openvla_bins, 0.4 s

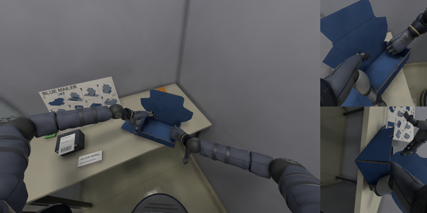R 114 179 771, 25 3 97, -93 -27 25, 9, tips 12 33 124, 21 60 124, 4 54 125, -13 55 121, -27 56 109. L -83 120 701, 22 76 61, -71 55 -44, 96, tips 15 31 112, 21 -124 112, 4 -124 113, -12 -125 109, -29 -118 91. Base. Camera 703, 0 -69 -73

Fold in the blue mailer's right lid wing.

128 128 128 128 128 128 0 128 128 128 128 128 128 128 128 128 128 128 128 128 128 128 149 126 131 151 159 188 255 128 128 128 128 128 128 128 128 128 128 128 128 128 128 128 128 128 128
